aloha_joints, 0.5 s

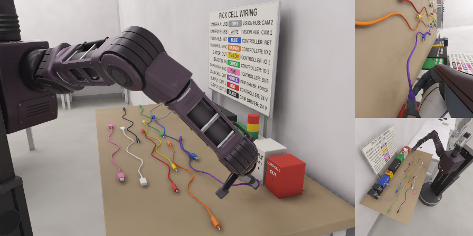R joints 52 112 -109 81 25 43 -1, 238 -608 40, 51 -42 -75, 63 78 0, 3, tips 15 26 91, 16 46 92, 5 38 53, -9 36 47, -19 35 43. Torso joints 660. Base. Camera -408 -779 417, 82 48 -30, 50 -87 -2
[0.915, 1.958, -1.908, 1.410, 0.441, 0.755, -0.010, 0.04, 0.015, 0.026, 0.091, 0.016, 0.046, 0.092, 0.005, 0.038, 0.053, -0.009, 0.036, 0.047, -0.019, 0.035, 0.043, 0.660, 0.000, 0.000, 0.000]

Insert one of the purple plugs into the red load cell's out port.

[0.933, 1.915, -1.907, 1.353, 0.468, 0.740, 0.000, 0.00, 0.015, 0.031, 0.089, 0.016, 0.040, 0.089, 0.005, 0.038, 0.053, -0.009, 0.035, 0.047, -0.018, 0.035, 0.043, 0.660, 0.000, 0.000, 0.000]
